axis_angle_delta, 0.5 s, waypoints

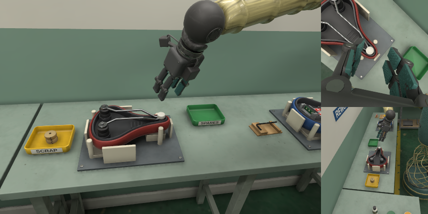R 614 177 197, 40 14 -90, 30 -95 -1, 49. Camera 87 383 511, 78 -27 -56, -30 -95 5

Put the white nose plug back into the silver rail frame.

position: -2.2 -1.4 5.7; rotation: 0.37 -0.56 0.74 40.7
